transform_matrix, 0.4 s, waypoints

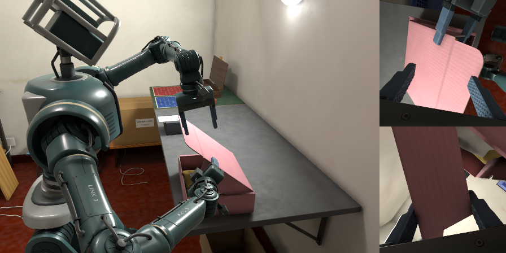R 418 -112 170, 27 95 -15, -64 6 -77, 70. L 407 -75 303, 20 -2 -98, -98 8 -20, 80. Base. Camera 202 -875 666, 19 90 -40, 98 -21 0
right matrix: 0.722 -0.636 0.272 0.418 -0.306 0.059 0.950 -0.112 -0.621 -0.769 -0.152 0.170; gripper: 0.070
left matrix: -0.083 -0.977 0.196 0.407 -0.997 0.080 -0.019 -0.075 0.003 -0.197 -0.980 0.303; gripper: 0.080
base: 0.000 0.000 0.000

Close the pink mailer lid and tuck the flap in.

right matrix: 0.716 -0.641 0.276 0.418 -0.310 0.063 0.949 -0.112 -0.625 -0.765 -0.154 0.170; gripper: 0.065
left matrix: -0.083 -0.977 0.197 0.407 -0.997 0.081 -0.021 -0.082 0.005 -0.198 -0.980 0.300
